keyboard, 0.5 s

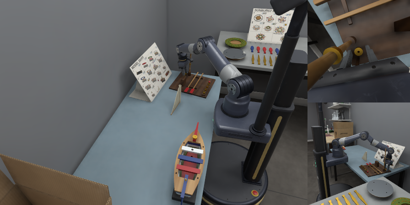R 217 1021 1600, 16 98 -8, -46 0 -89, 43. Base. Camera 1788, -3 64 77, 100 4 0

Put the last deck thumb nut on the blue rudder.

> x43
